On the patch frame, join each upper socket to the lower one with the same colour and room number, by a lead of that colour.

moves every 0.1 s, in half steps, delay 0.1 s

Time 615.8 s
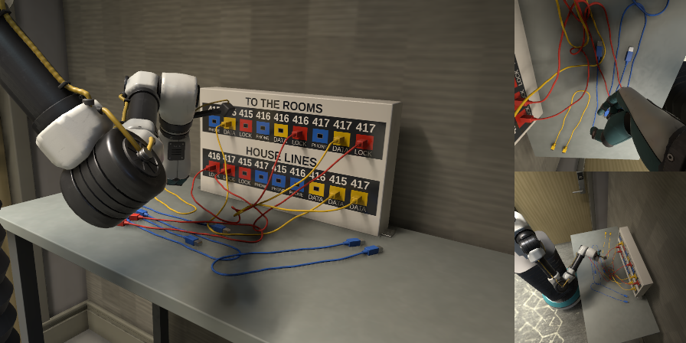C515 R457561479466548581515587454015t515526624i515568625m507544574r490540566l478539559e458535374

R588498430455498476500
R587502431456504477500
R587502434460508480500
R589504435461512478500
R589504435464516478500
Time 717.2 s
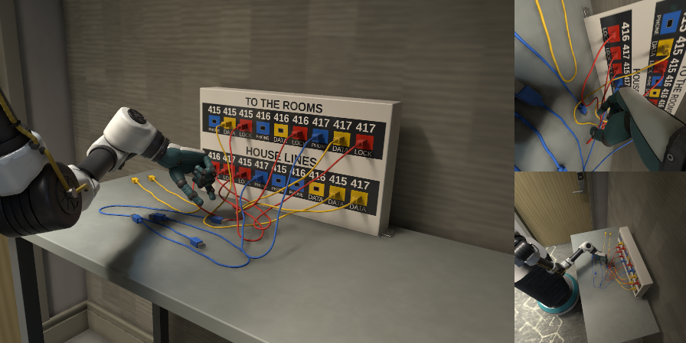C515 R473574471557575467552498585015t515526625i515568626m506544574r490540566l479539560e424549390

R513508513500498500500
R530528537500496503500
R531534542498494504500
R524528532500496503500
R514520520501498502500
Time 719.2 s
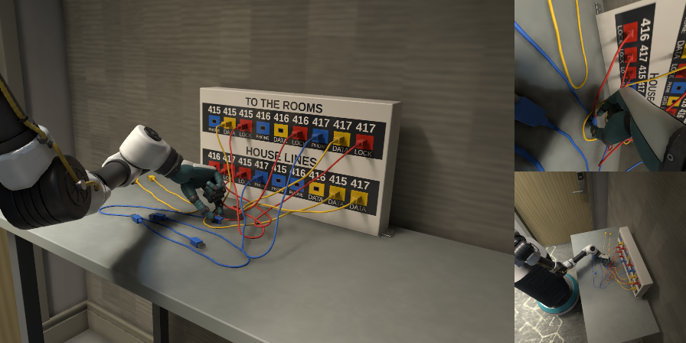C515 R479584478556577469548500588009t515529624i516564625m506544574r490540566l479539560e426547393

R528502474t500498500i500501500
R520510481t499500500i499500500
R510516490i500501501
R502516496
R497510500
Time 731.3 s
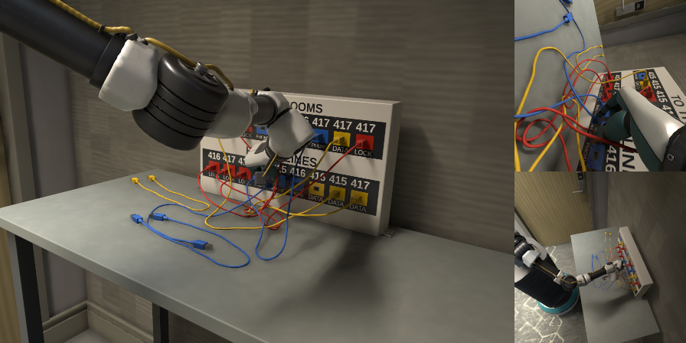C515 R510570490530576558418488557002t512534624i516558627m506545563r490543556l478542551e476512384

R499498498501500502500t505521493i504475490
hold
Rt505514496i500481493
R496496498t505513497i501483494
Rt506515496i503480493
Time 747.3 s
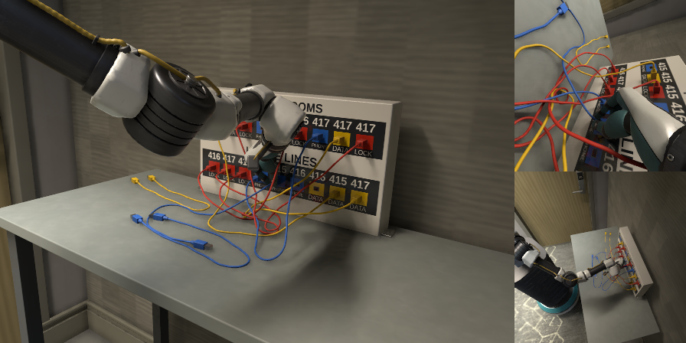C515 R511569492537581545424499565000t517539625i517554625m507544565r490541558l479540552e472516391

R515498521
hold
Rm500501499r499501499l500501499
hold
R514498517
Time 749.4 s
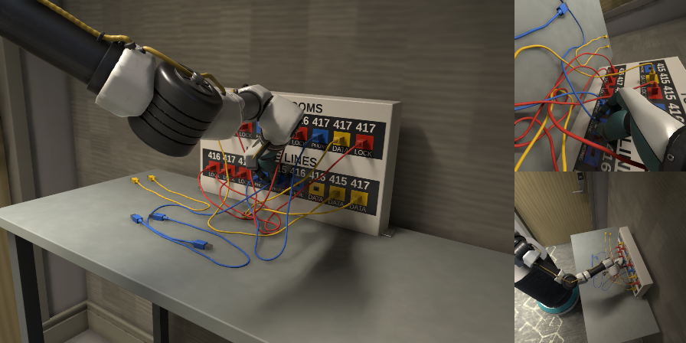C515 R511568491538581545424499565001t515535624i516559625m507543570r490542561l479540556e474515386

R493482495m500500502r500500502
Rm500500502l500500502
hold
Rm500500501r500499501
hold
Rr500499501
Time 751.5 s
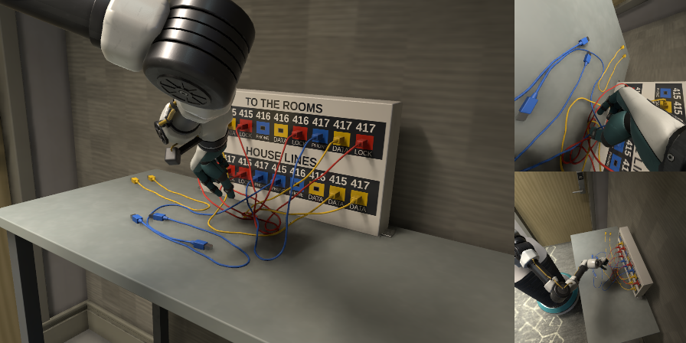C515 R484570466550584521438518577016t515525624i515568626m507544574r490540566l479539559e485497364

R470510463507550489500
R470508460510554490500
R474508459512556490500
R480510462514556491500
R485512463512556493500
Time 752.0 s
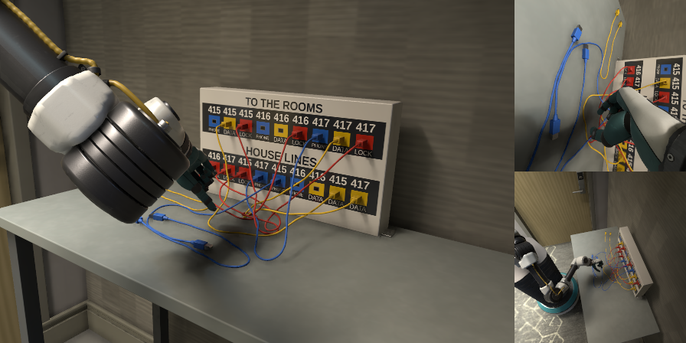C515 R478573455561579501480514597016t515525624i515568626m507544574r490540566l479539559e468525354

R489512468512558493500
R489516470512558493500
R489518473511554494500
R488520476508548494500
R492516481506538495500
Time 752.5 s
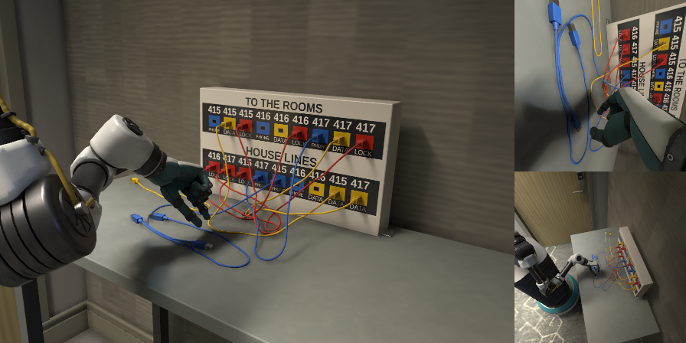C515 R475577446560577479529504596016t515525624i515568626m507544574r490540566l479539559e443544354

R494512489505524496500
R498506494503514497500
R496504495500510497500
hold
R497500500500502500500
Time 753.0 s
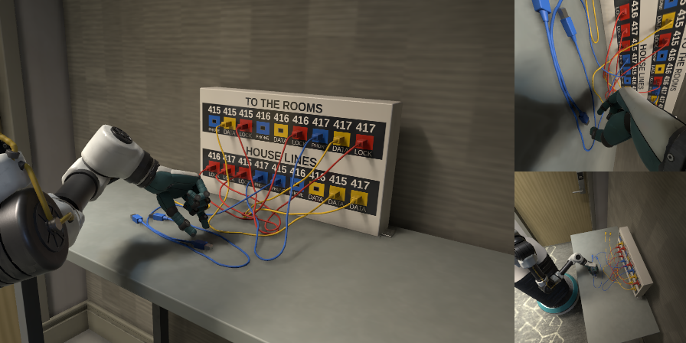C515 R474580443557577471546500589016t515525624i515568626m507544574r490540566l479539559e434549356

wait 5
R498498501
hold
hold
R497498503
hold
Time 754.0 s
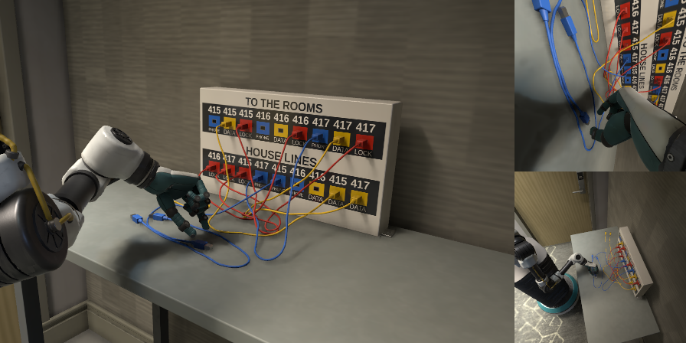C515 R474580443557577471546500589016t515525624i515568626m507544574r490540566l479539559e434549356

hold
R498514504500502500500
R495530507
R495536507
R497528503
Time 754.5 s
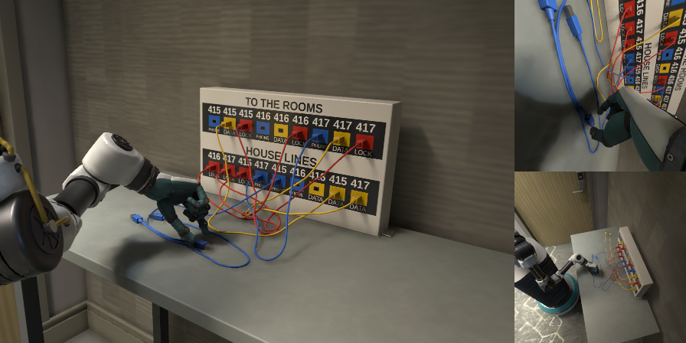C515 R473584444557577470547500588016t515525624i515568626m507544574r490540566l479539559e432549358

R499516498
R499504498
hold
hold
Rt500504500i500494499
R498498501
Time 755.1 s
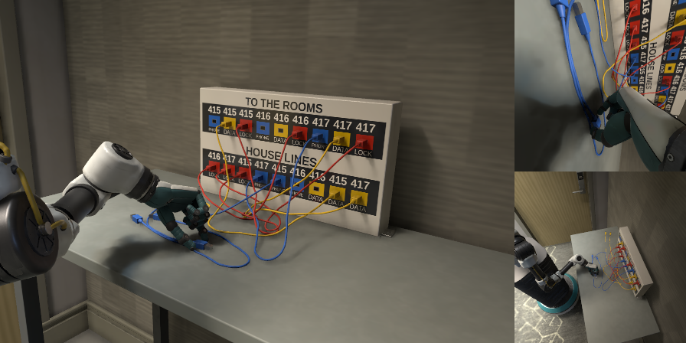C515 R473588444557577470547500588015t515526624i515568626m507544574r490540566l479539559e431550358

Rt500504500i500494500
Rt500504500i500496500
Rt500504500i500496500
Rt500504500i500495500
Rt501504500i501495500
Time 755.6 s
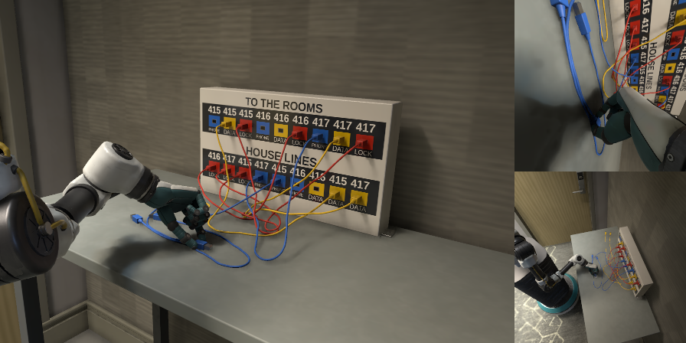C515 R473588444557577470547500588006t514531624i516560625m507544574r490540566l479539559e431550358

Rt501500500i500499500
Rt501508498i501492498r500500499
Rt502515496i502486495m500500497r500500497l501501498
Rt502520494i503482493
Rm500500497r500500497l501500497
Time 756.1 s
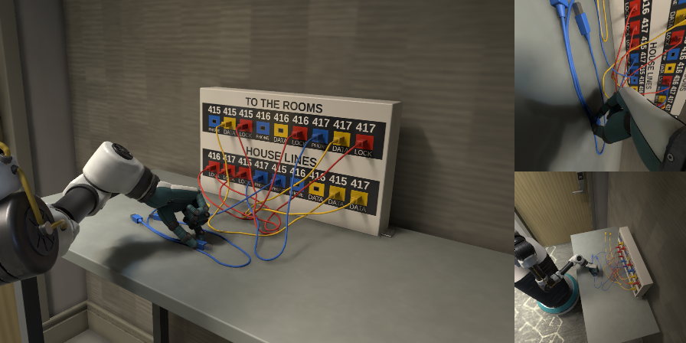C515 R473588444557577470547500588003t514533624i516558626m507544572r490540564l479539558e431550358

R497484503i503482493m500500497r500500497l500500497
R498456504500498500500m500500497
R495430519498488504500m500500497r500500497l500500498
R490420542495472509500m500500497r500500497l501501498
R486418563493458513500
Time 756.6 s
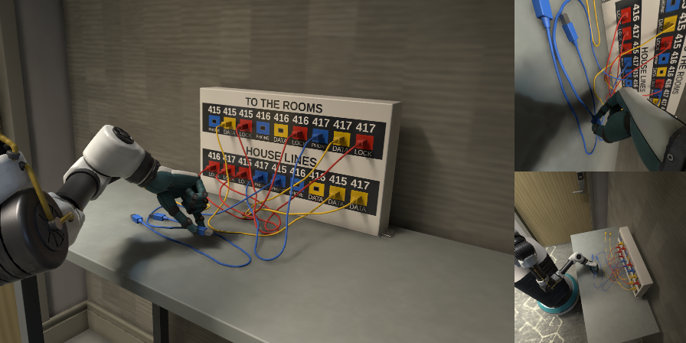C515 R473579447557578473542501591002t514533624i516558626m507544568r490540560l479539555e433549358

R485420574491448515500m500500497r500501497l500501498
R482424576493446513500
R479424576494446512500m500500497l500501498
R476422576495444509500
R476420576495444509500m500501498r500501499l500501499
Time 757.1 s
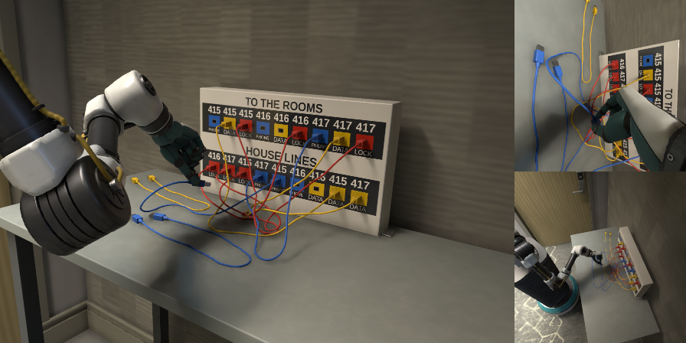C515 R469560466556583493497510599002t514533624i516558626m507544564r490541557l479541552e448543370

R476418576498444507500
R475416574502444506500
R475416577505444503500r499502499
R478420577508446501500
R480424583513448500500
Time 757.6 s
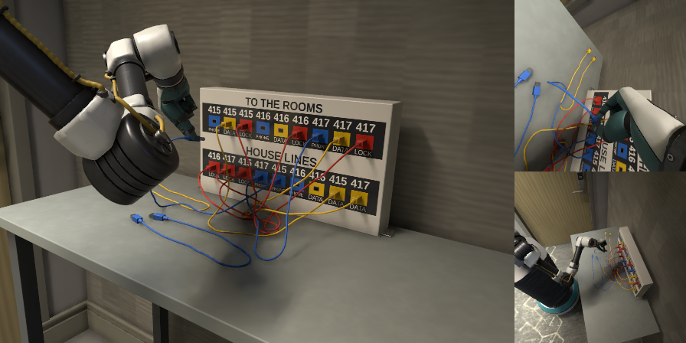C515 R464539486549585520450509586003t514533624i516558626m507545563r490543556l478542551e460532386

R484432588516450497500
R492454592519454495500
R503482596519460495500
R514512587516470495500
R520538566510484497500
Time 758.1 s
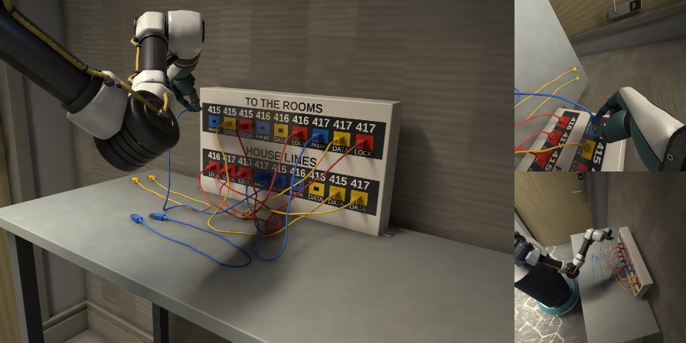C515 R462528511538579549420501560003t514533624i516558626m507545563r490543556l478542551e457526404

R518548542504494499500
R515540521
R509524508
R504512502
R500504500
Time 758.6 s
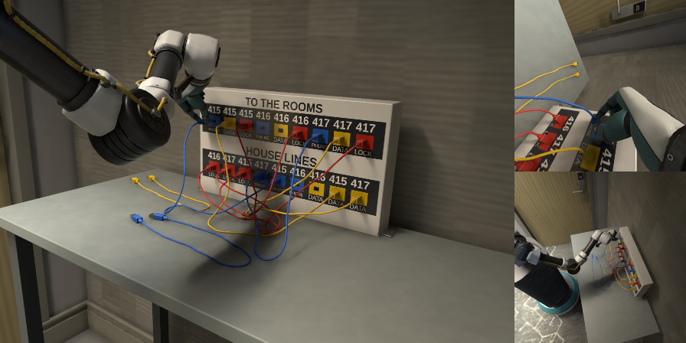C515 R466537519536577553417500556003t514533624i516558626m507545563r490543556l478542551e452526410

hold
hold
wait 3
R498494494
hold
hold
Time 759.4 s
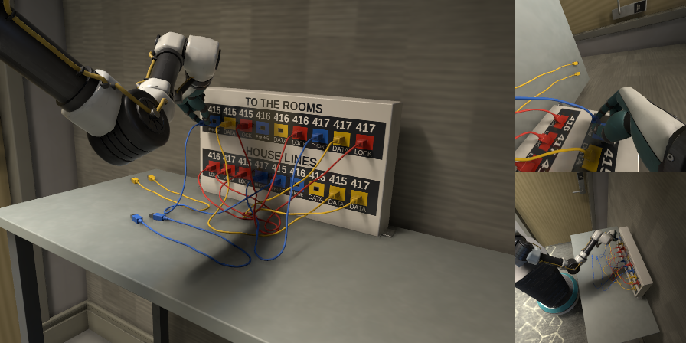C515 R466538520536577553417500556003t514533624i516558626m507545563r490543556l478542551e452526410

hold
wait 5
R501496502
R505496506
R506496508
R504496505
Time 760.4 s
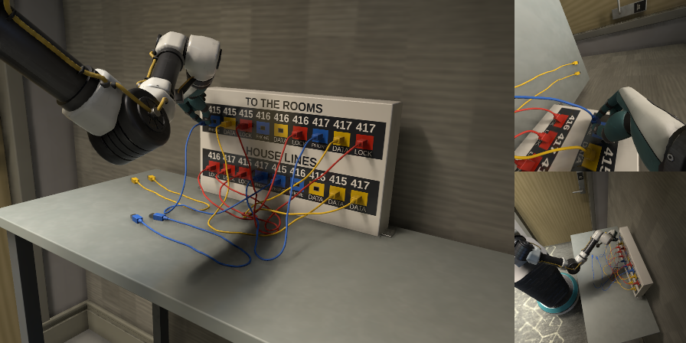C515 R467538520536577553418500557003t514533624i516558626m507545563r490543556l478542551e452525411

R503496503
R501496502
R501494504
R501496504498502501500
hold
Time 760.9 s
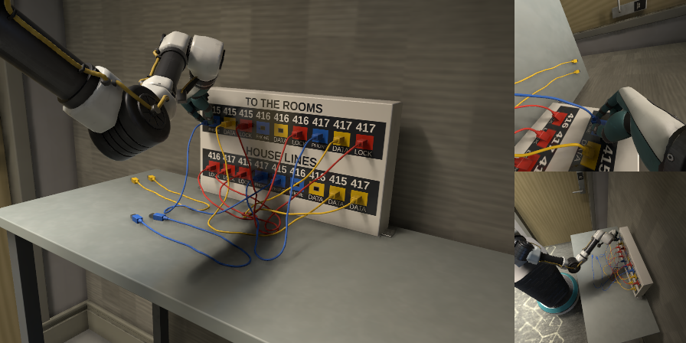C515 R468538522536577553417500556003t514533624i516558626m507545563r490543556l478542551e451524412

hold
hold
R504494502
R508494507500502503500
R510494510
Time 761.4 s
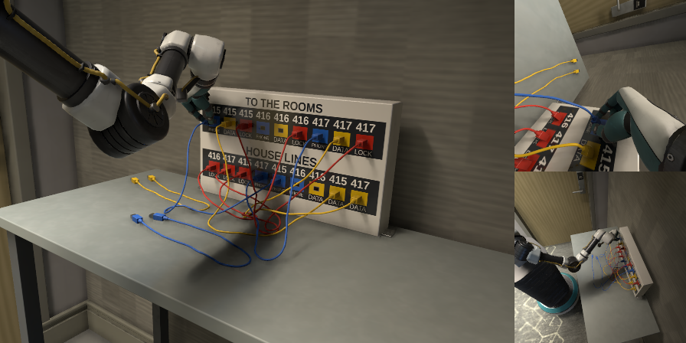C515 R469538522536578552418500557003t515533624i516558626m507545563r490543556l478542551e451524413

R510498512
R508498509
hold
hold
hold
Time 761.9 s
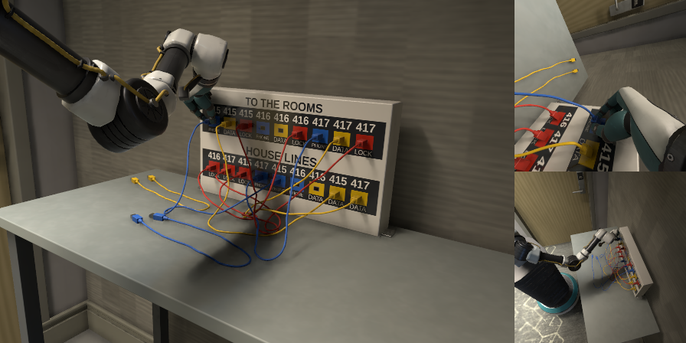C515 R469538523535578551418499558003t516533625i516557625m507545563r490543556l478542551e451522415

R505498503t500509497i501491497
R503500500t500499500i500499500
R498500494t500498500i500502500
R491500486t500496500i499504500
R486500480t500495500i499506499m500500502r500499502l500499501
R481498477t500497500m500498506r501496503l501497503
R483496483t500499500m500499504r500499505l501498505
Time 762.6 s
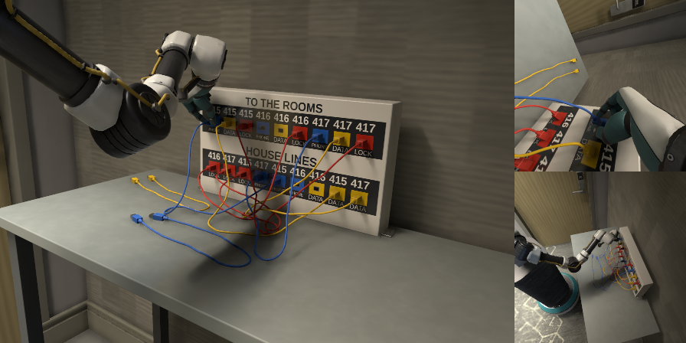C515 R469538522536578551419499558009t515529625i515562626m507545563r490543556l478542551e452524412

Rt500501500i500501500m499499507r500499504l500499503
R497496497r500500507l500500502
R499498498m500500505r500499505l500501503
Rm500500502r500500504
Rm500500502
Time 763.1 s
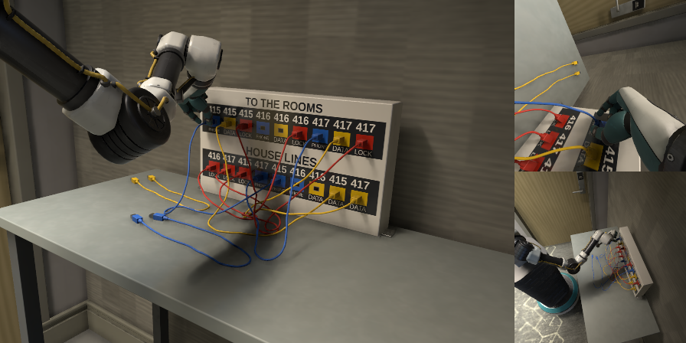C515 R467538520536578551418499558010t515529625i515565625m506543572r490540564l478539556e452525410

Rm500500502r500500501l500500502
Rt500506500i500496500l501499502
hold
Ri500496500
Rt500505500i501496500
Rt500505500i501496500
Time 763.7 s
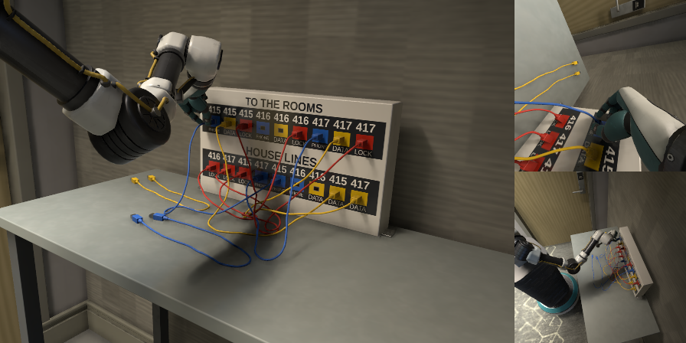C515 R467539520536578551418499558003t515534625i515562625m507543574r490540566l479539560e452525410

Rt499505500i500496500
Rt499505499i500496500
Rt499500499
Rt500508497i501493497m500500499r500500499l500500499
Rt501515494i502486494m500500497r500500497l500500497
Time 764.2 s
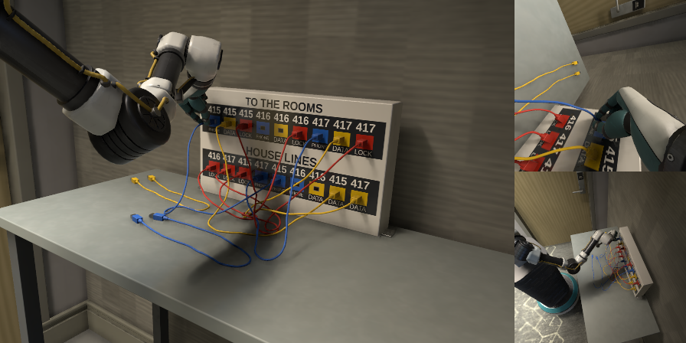C515 R467538519536578551418499558000t515538625i516558626m507543574r490540566l479539560e452525410

Rt502521492i503482492
Rm500500497r500500497
R500496500m500500497r500500497l501501498
R504496505m500500497l501501498
R508496507m500500497r500500497l501501498
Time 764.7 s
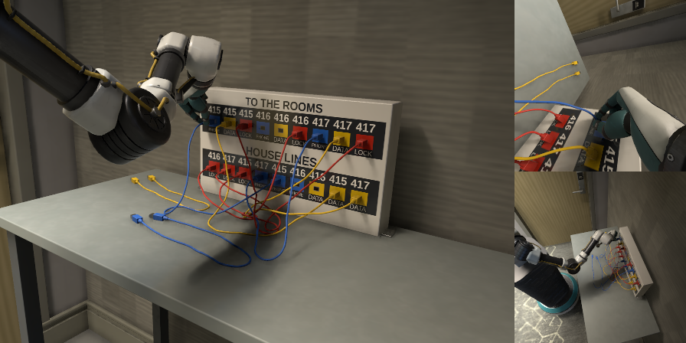C515 R467539520536578551418499558000t515540624i516556625m507544570r490540563l479540556e452525410

R510496510m500500497r500500497l500500498
R516498513
R518498516m500500497r500501497l500500498
R519498518
R524498520m500500497l500501498
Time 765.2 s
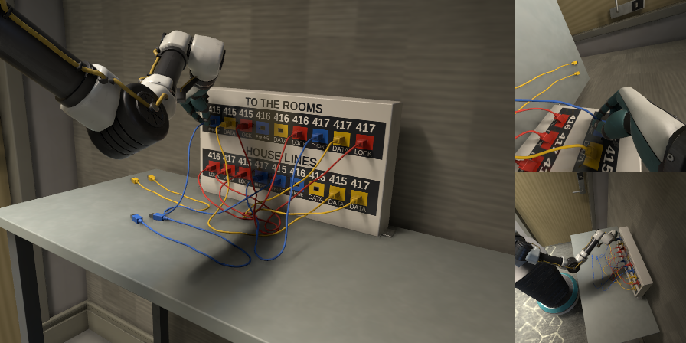C515 R468538520534579551418499557000t517540624i516556625m507544566r490540559l479540553e452524412

R519502518
R519500518m500501498r499501499
hold
hold
R513500513r500502499l500501499
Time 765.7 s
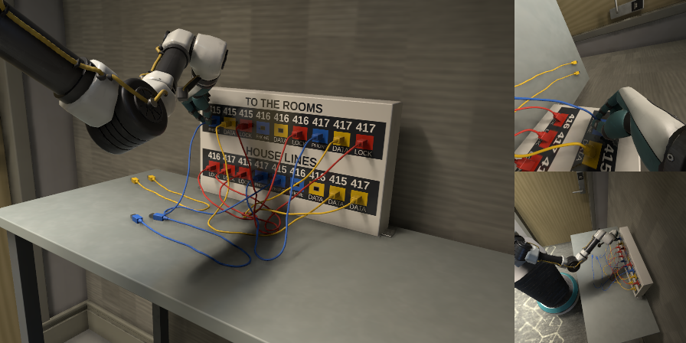C515 R469538521534579551418499557000t517540624i516556625m507545563r490541557l478541551e451522414

R506500508
R501500504
R497500500
R496500498
R493500498
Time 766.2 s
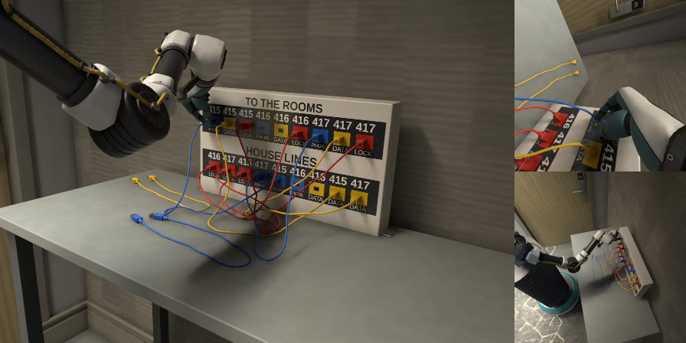C515 R468538521535578552418499557000t517540624i516556625m507545563r490543556l478542551e452524412

hold
hold
hold
R496494498t502516493i503485494m500500501r500500501l500499501
R495490497t500505498i501496498m500499505r500499502l501498503
R493482495t500491500i500508500m499498509r500499505l501498506
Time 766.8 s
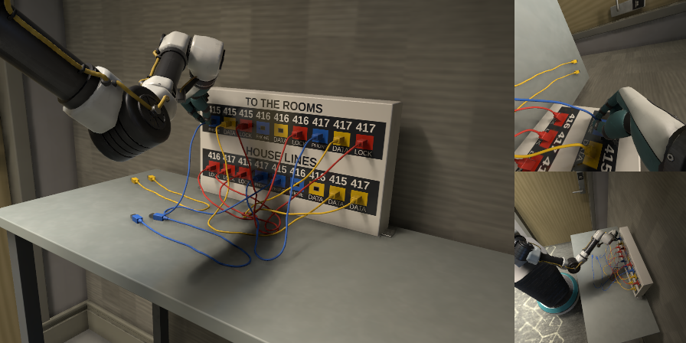C515 R468538521536578551419499558000t515540624i516556625m507545563r490543556l478542551e452524412

R492474493t499486501i498512501m499499506r500498505
R494474492t499485500i498513501l500499503
R498482494t500491501i499507501m500500502r500500502l500500502
Rt500497500m500500502r500500502l500500502
R499494498m500500502
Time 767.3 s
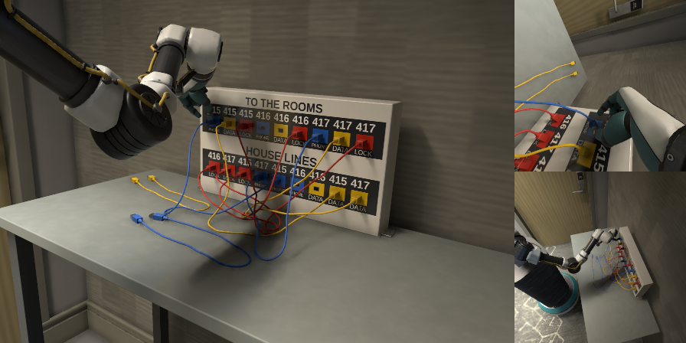C515 R467534520536578551418499558015t515526624i515568625m506544571r490541562l478540557e452524412

Rt500501500m500500502r500500502l500500502
Ri500499500m500500502r500500502
hold
R491486486500500503500r500499501l501499501
R479470468499500506500r500499501
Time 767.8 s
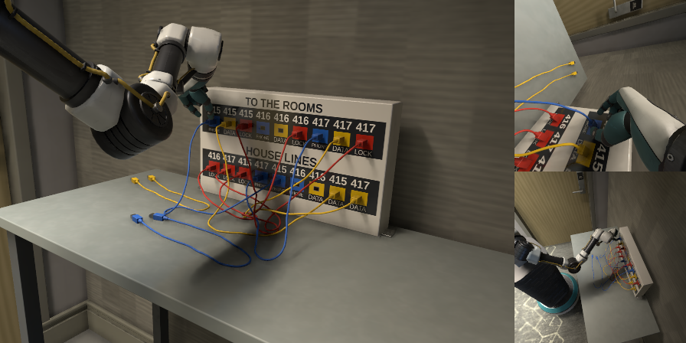C515 R467534520535578551418499558015t515526625i515568626m506543574r490541565l478540559e452524412

R467458447497500518500
R459456430492502535500
R456474427488506549500
R457502432484510554500
R459536443482516554500
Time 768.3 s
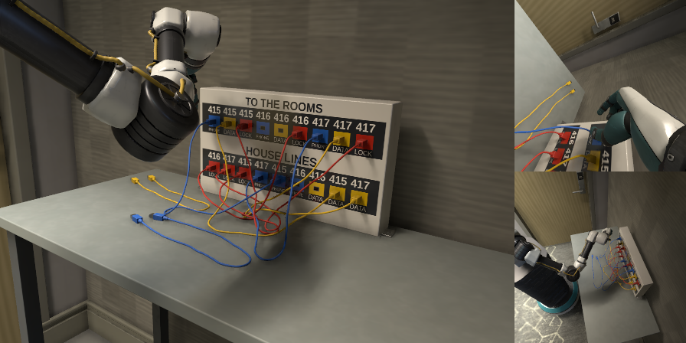C515 R458527505515588546423482561015t515526625i515568626m506543574r490540566l479539560e465521400

R463560455480522552500
R468576464481528549500
R474584467481532546500
R478584466482536541500
R479582465480538539500
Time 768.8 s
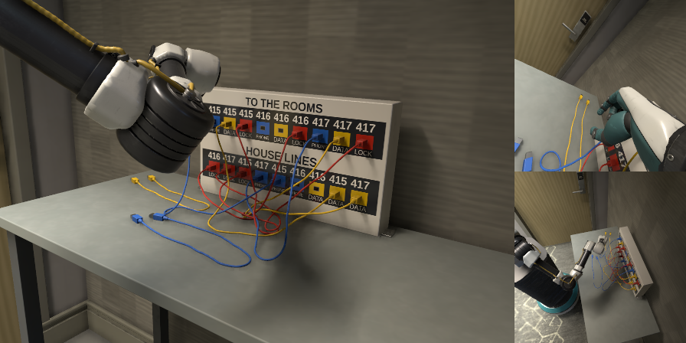C515 R449545494484594531451465580015t515526625i515568626m506543574r490540566l479539560e472520383

R483576463479540538500
R487570462479542535500
R491566461478542533500
R495560463478542533500
R502556468478542533500
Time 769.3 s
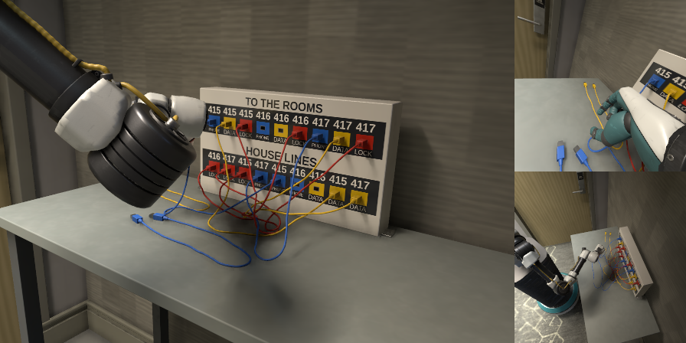C515 R445564484464590524494472596015t515526625i515568626m506543574r490540566l479539560e468527370

R506556472477544532500
R511552478477540529500
R512546483480536526500
R510534490485528520500
R505522493490518513500
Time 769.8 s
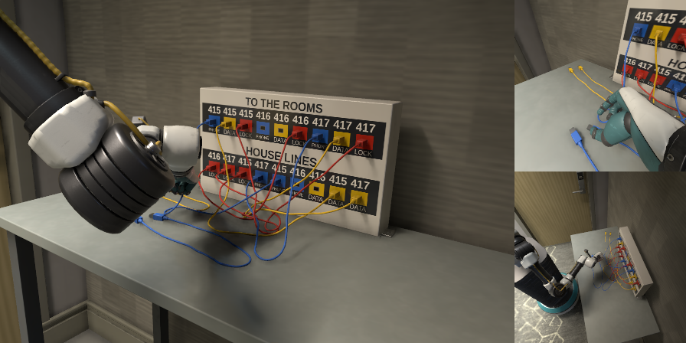C515 R447577478449583523532494595015t515526625i515568626m506543574r490540566l479539560e462532364

R502510496495510507500
R500506497495506504500
R499504498497504503500
hold
R498498501500502500500
